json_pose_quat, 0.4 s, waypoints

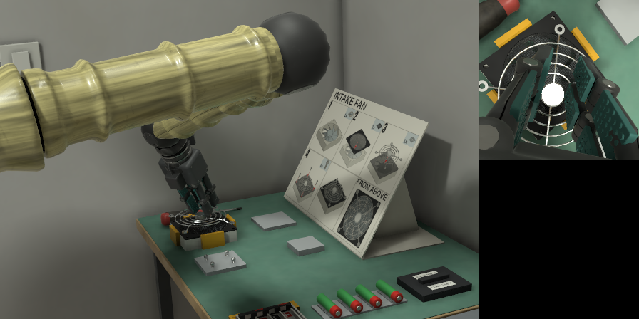R 730 178 87, 47 18 -87, 36 -93 -1, 25. Base. Camera -109 -1119 631, 57 78 -28, 80 -60 -6
{"arm": {"position": [0.730, 0.178, 0.087], "rotation": [0.050, -0.950, -0.174, -0.255], "gripper": 0.025}, "base": [0.000, 0.000, 0.000]}

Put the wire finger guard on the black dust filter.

{"arm": {"position": [0.735, 0.192, 0.080], "rotation": [0.052, -0.949, -0.177, -0.255], "gripper": 0.000}}
